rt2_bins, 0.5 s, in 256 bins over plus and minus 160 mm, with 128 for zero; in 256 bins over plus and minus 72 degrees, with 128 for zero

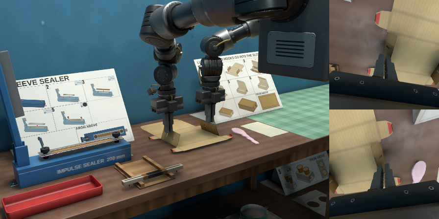R 579 -108 61, 1 3 -100, -13 -99 -3, 6. L 604 81 59, 0 -2 -100, -14 -99 2, 5. Base. Camera -428 885 498, 76 -59 -27, -62 -79 -4

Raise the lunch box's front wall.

0 128 125 134 126 128 128 174 128 131 134 129 128 128 174 128 128 128
